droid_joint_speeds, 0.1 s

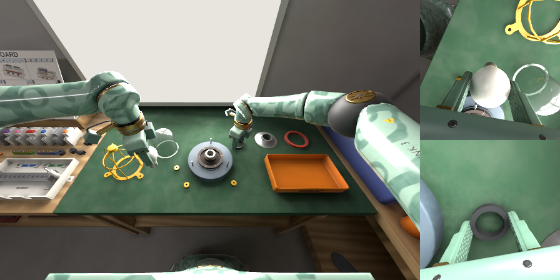R joints 97 15 -119 63 -99 74 -25, 589 -134 15, 1 -1 -100, 77 -64 2, 53. L joints 104 49 -97 121 -121 104 149, 422 197 161, 0 1 -100, 94 34 0, 53. Torso joints 294. Base. Head 0 49. Camera 162 0 527, 66 0 -75, 0 -100 0

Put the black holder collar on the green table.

[0.00, 0.00, 0.00, -0.01, 0.00, 0.00, -0.01, 0.38, 0.00, 0.00, 0.00, -0.01, 0.00, 0.00, 0.00, 0.57, 0.000, 0.000, 0.000, 0.00, 0.00, 0.00]
